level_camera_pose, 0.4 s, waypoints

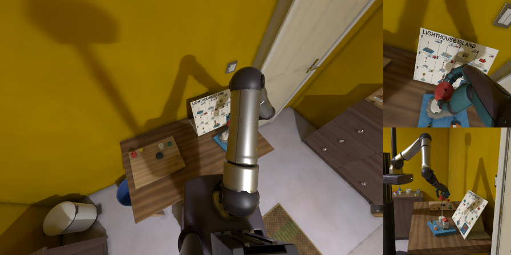R 269 703 524, -36 93 -12, -29 2 96, 41, tips 15 18 124, 24 74 125, 6 74 125, -10 43 56, -22 42 51. Base. Camera 1751, 0 83 56, 100 0 0
R567676381464593488471502596041t500500500i500500500m500500500r500500500l500500500 B500500500

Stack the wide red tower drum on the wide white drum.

R567698381464593488471502596027t501519497i499491499m500491498r500499500l501500501
